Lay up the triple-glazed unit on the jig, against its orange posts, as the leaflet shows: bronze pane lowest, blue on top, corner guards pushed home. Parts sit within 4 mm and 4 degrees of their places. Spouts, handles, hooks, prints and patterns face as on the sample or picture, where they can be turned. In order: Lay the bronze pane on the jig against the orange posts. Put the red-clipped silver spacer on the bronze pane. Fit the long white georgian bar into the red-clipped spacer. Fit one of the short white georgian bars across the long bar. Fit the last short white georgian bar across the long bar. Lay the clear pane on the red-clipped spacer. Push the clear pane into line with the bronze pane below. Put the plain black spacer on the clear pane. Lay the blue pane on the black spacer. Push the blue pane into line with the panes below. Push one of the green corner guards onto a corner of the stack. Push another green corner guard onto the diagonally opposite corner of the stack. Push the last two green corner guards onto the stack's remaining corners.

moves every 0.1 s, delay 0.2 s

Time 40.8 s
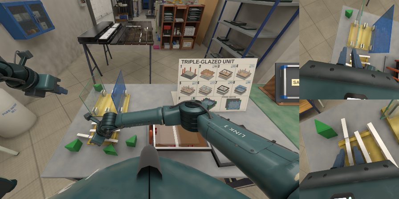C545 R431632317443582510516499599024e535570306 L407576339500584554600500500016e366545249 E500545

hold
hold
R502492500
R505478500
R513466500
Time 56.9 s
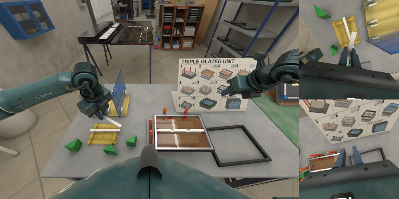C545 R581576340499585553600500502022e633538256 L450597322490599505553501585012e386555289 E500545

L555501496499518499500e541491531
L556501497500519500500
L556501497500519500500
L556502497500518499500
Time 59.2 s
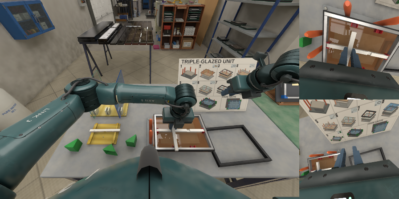C545 R581576340499585553600500502022e633538256 L525611319500600509600500500012e451555313 E500545

L500512505
L501512500
L500512500
L500513500
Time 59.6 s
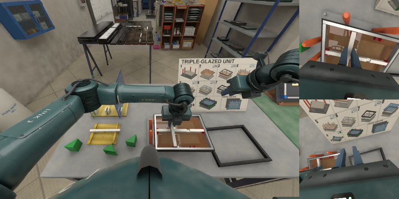C545 R581576341499585553600500502022e633538256 L525615324500600510600500501012e451556313 E500545

L500513501
hold
L499508500
L499505500
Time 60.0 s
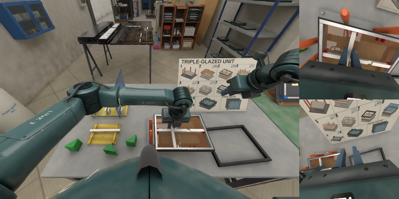C545 R581576341499585553600500502022e633538257 L525618324500600510600500500012e451557313 E500545

L499501499
hold
L499500500
hold
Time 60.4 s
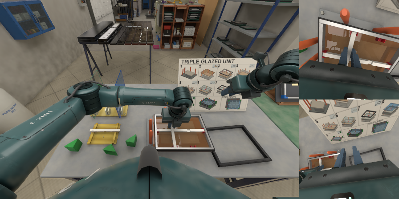C545 R581576340499585553600500502022e633538256 L525618324500600510600500501012e451557313 E500545

hold
L500500500500500500511
hold
hold
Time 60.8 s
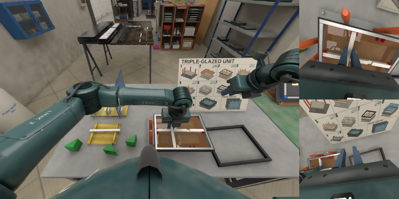C545 R581576341499585553600500502022e633538256 L525618324499600510600500501012e451557313 E500545

hold
L500499500
L500490500
L500480500
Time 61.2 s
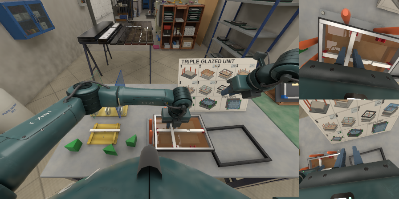C545 R581576341499585553600500502022e633538256 L525618324499600510600500501023e451557313 E500545

L500476500
L500479500
L500487500
hold
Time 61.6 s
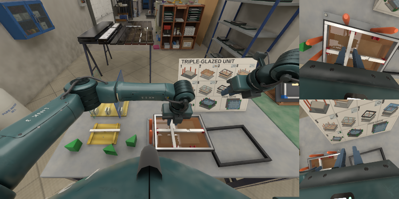C545 R581576341499585553600500502022e633538256 L525610324500600510600500501023e451554313 E500545

hold
hold
L489495500501506499500
L478489501502512498500
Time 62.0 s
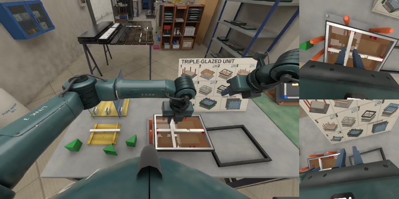C545 R581576341499585553600500502022e633538256 L525608324499600510600500501023e451552314 E500545

L470484503503516498500
L468484503503518498504
L467487503503519498500
L467491502503518497500
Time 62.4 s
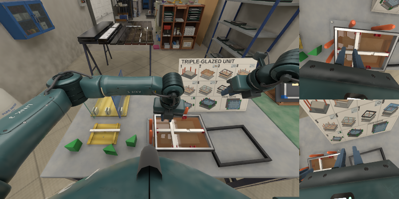C545 R581576341499585553600500502022e633538256 L516603324504599513599498483023e441550315 E500545

L467495502503518497500
L466499503503518497500
L466504503503518497500
L467508502503519497500
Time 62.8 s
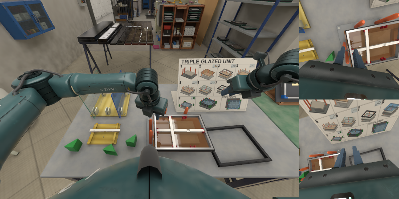C545 R581576341499585553600500502022e633538256 L502599325512598515590495457027e423548312 E500545

L466511502503519498500
L466513502503518497500
L467513502503518497500
L467513502503518497500
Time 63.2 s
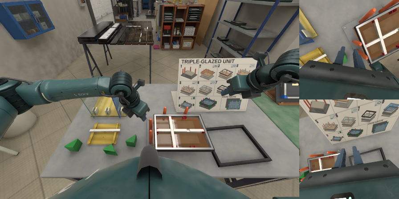C545 R581576341499585553600500502022e633538256 L487603326521597515575494434027e405550305 E500545

L466513502503519497500e467499472
L466514501503519497500
L466513502503519497500
L467513502503518497500
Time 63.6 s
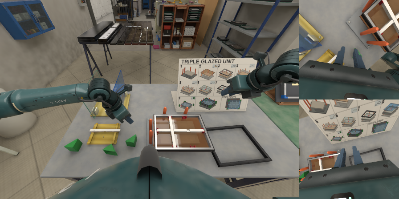C545 R581576341499585553600500502022e633538256 L473608326530595512555494417027e390551293 E500545

L467513501503518497500
L466513501504519497500
L466513501504519497500
L467513501503518497500
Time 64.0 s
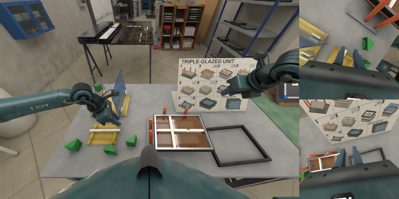C545 R581576341499585553600500502022e633538256 L459614327537593508531495405027e380551281 E500545

L471512501502517498500
L476509501502514498500
L486505500502508499500
L495502500
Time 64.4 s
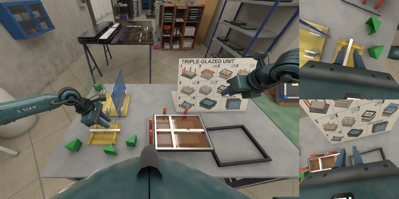C545 R581576341499585553600500502022e633538256 L446619327542591501506499400027e375551273 E500545

hold
hold
L500500500
hold
hold
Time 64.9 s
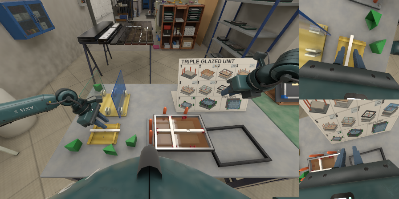C545 R581576341499585553600500502022e633538256 L444620327543590501502500400027e374551271 E500545

L503512498
L506523497499500499500
L506526497
L503522498e504505505
L501517499
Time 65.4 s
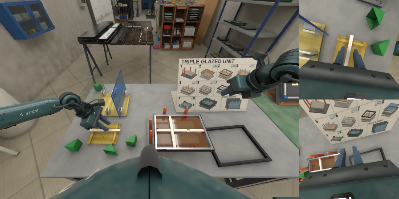C545 R581576341499585553600500502022e633538256 L445626326543590500502499400027e375553272 E500545

L501513500
L500509500
hold
L500500500
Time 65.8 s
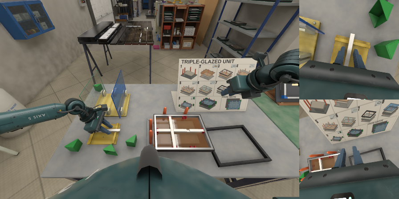C545 R581576341499585553600500502022e633538256 L446633326543590500502499400027e376555274 E500545

hold
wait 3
L500500500500500500482
hold
hold
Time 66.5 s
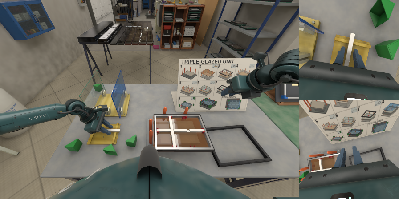C545 R581576341499585553600500502022e633538256 L446633326543590500502499400027e376556274 E500545

hold
hold
hold
L500491500
L500476500
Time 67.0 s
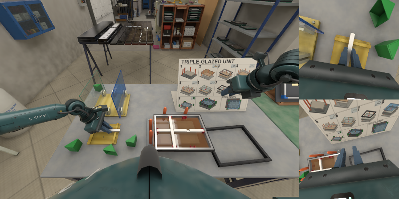C545 R581576341499585553600500502022e633538256 L446633326543590500502499400012e376556274 E500545

L500464500
L500460499
L499469499
L500484500
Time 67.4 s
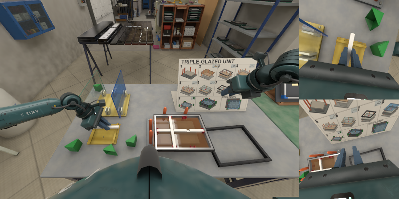C545 R581576341499585553600500502022e633538256 L446623326543590500502499400012e375553272 E500545

hold
hold
hold
B499498500
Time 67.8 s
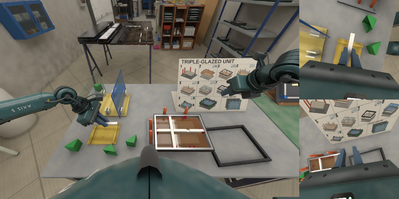C545 R581576341499585553600500502022e633538256 L446616326543590500502499400012e374550271 E500545

B497493500
B493487500
B490480500
B487474500
B485469500
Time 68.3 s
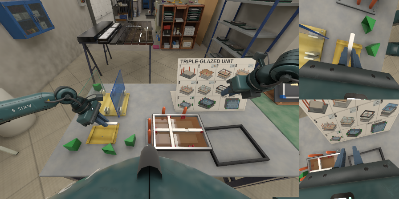C545 R582576340499585553600500502022e633538256 L446617325544590500502499400012e374550271 E500545

B483466499
B482465499
B482466500
B484467500
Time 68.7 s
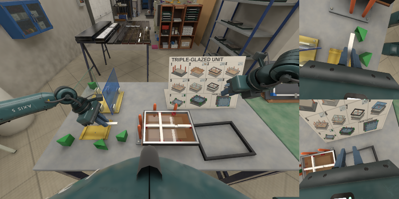C545 R581576340499585553600500502022e633538256 L446617326544590500502499400012e374550271 E500545

B486470500
B488475500
B490481500
B493488500
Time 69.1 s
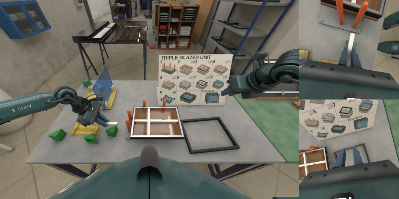C545 R581576341499585553600500502022e633538257 L446616326543590500502499400012e374550271 E500545

hold
hold
hold
hold
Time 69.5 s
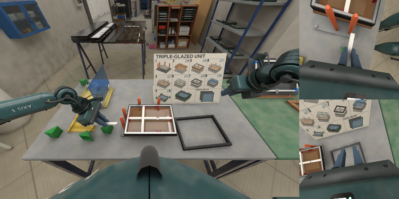C545 R581576341499585553600500502022e632538257 L446616326543590500502499400012e373550272 E500545

hold
L500487500500494500500
L500475501500488500500
L500466502500484500500
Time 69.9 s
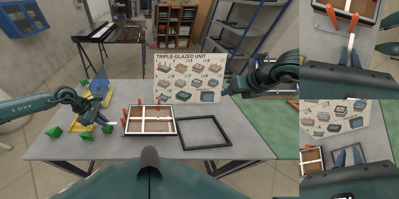C545 R581576341499585553600500502022e633538256 L446616326543590500502499400012e374550271 E500545

L501466502500482500500
L506469502500482500500
L511476503500482500500
L518482504500481500500
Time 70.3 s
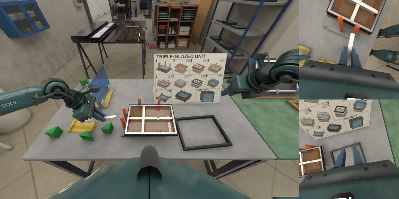C545 R581576341499585553600500502022e633538256 L446604326542590509523499403012e371546268 E500545

L523489504500481500500
L529495505500482500500
L532500505500482499500
L535503505500481499500e520503532
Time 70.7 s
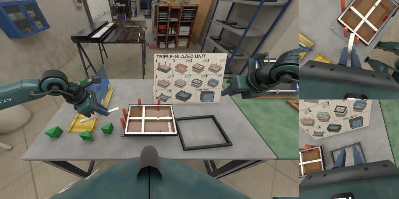C545 R581576341499585553600500502022e633538256 L453596328538590520548500412012e373545271 E500545

L536504505500481500500
L537504506500481500500
L536505506500481499500
L535505505500481499500
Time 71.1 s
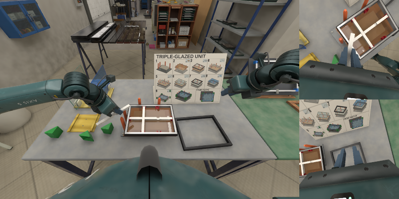C545 R581576341499585553600500502022e633538256 L467597330531590530569500428012e381546285 E500545

L535506504500481500500
L535507505500481500500
L535509505500481499500
L533511504500481499500
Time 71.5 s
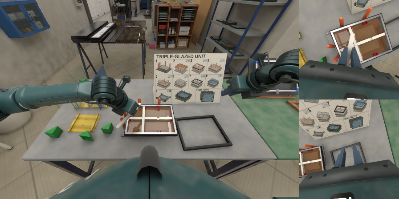C545 R581576341499585553600500502022e633538256 L482599333522590537586500449012e397551299 E500545

L533513503500481500500e546508519
L532515504500482500500e548508515
L532516504500482500500e546512510
L528515503500484499500
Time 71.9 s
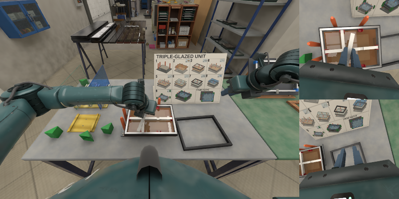C545 R581576340499585553600500502022e633538256 L496604335511590542597500475012e416555309 E500545

L522512502500487499500
L513508501500492500500
hold
hold
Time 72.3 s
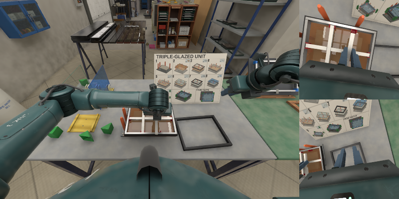C545 R581576341499585553600500502022e633538256 L508610336501590543600500498012e433560312 E500545

hold
hold
hold
hold
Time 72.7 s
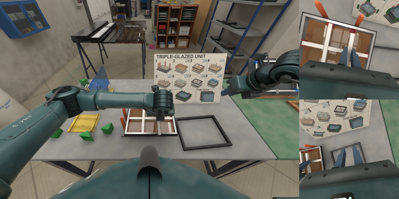C545 R581576341499585553600500502022e633538256 L509611336499590543600501500012e435561312 E500545

L500502511
L501505520500500501500
L501508516
L501511505
L500512500
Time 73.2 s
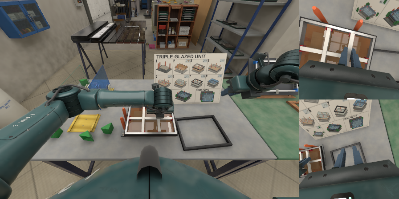C545 R581576340499585553600500502022e633538256 L509612342499590543600501500012e435560312 E500545

L500512500
L500512501
L499512502
L499508501
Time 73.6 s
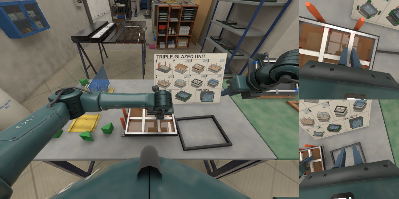C545 R581576341499585553600500502022e633538257 L509617342499590543600501500012e436562312 E500545

hold
L499503499
L499500499
L499499499
hold
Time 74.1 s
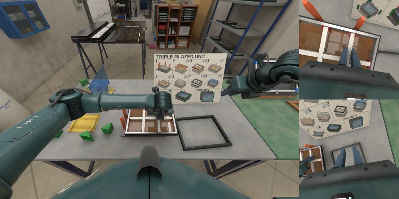C545 R581576341499585553600500502022e633538257 L509618342499590544600501500012e436563311 E500545

hold
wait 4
L499499500
hold
hold
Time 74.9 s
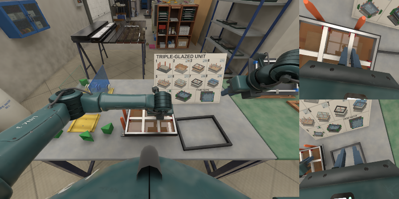C545 R581576341499585553600500502022e633538256 L509617342499590543600501500012e436563311 E500545

hold
L498500501
L496500502
L495499502
L496499501
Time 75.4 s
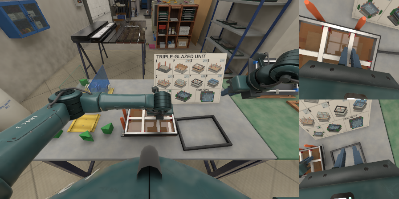C545 R581576341499585553600500502022e633538256 L509617342499590543600501500012e435563311 E500545

hold
L499500501
hold
hold
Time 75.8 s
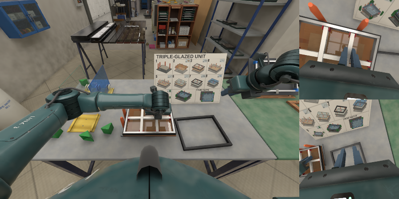C545 R581576341499585553600500502022e633538256 L507617343499590543600501500012e434563311 E500545

L499500501500500500511
hold
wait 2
L500495499
L500485499
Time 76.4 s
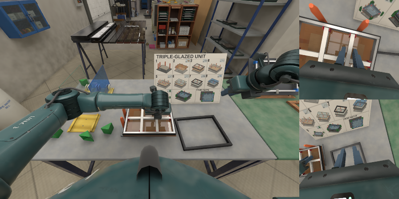C545 R581576341499585553600500502022e633538256 L507617343499590543600501500023e434563311 E500545

L500478500
L500477500
L500482500
L500491500
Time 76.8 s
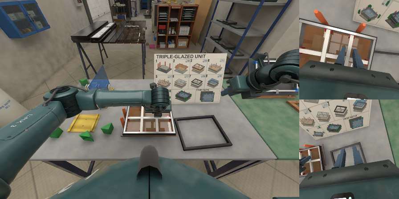C545 R581576341499585553600500502022e633538256 L507611343499590543600501500023e433559312 E500545

hold
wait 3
L500501500
hold
hold
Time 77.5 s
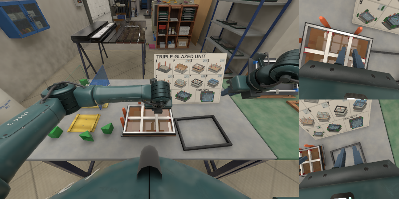C545 R581576341499585553600500502022e633538256 L507607343499590543600501500023e433558312 E500545

hold
L484493505501500500500
L467486511503500500500
L454481515504500500500
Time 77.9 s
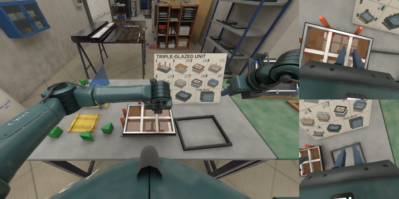C545 R581576341499585553600500502022e633538256 L507607343499590543600501500023e433558312 E500545

L451480515504500500504
L450479516504500500500
L450479517505500500500e454485483
L449479517505500500500e456485480
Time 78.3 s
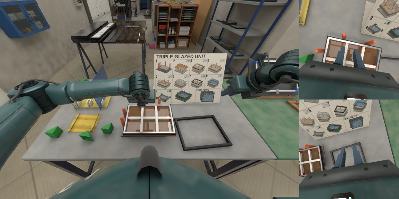C545 R581576341499585553600500502022e633538256 L487599349499588548600501500027e417554309 E500545

L449479516505500500500e459488477
L449480516504500500500e462488475
L449482517505500500500
L448484517505499500500
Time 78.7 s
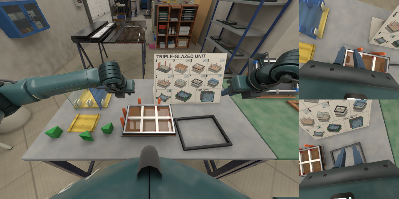C545 R581576340499585553600500502022e633538256 L466590355500584554600501500027e399548301 E500545

L448486517505500500500
L447488517505500499500
L447491517505500499500
L446493517504500500500
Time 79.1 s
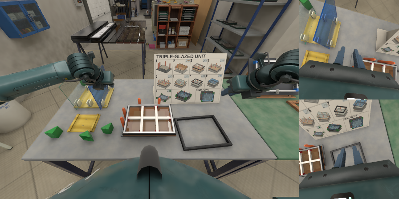C545 R581576341499585553600500502022e633538256 L444584362500580560600500500027e385545289 E500545

L446495518505500500500
L447497518505500500500e485495475
L446500517505499500500
L446501517505499500500
